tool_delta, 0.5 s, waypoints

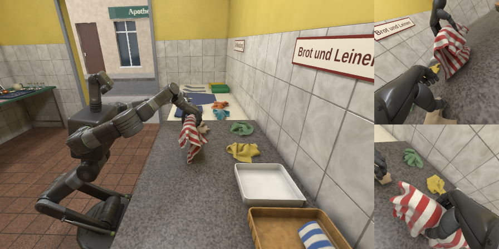R 15 420 942, 1 100 0, 100 -1 3, 56, tips 17 2 124, 21 74 125, 4 72 126, -12 70 122, -28 68 109. L 31 500 1174, 21 91 -35, -48 41 78, 50, tips 15 -14 125, 21 -79 125, 4 -79 125, -13 -80 122, -28 -81 109. Base. Camera 604, -1 41 91, 100 3 0

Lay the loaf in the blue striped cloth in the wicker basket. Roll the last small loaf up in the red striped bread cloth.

R500547464504500501485t499516500i500491498m500493498r500497499l501499500 L500500500500500500501t500500500i500500500m500500500r500500500l500500500 B500500500
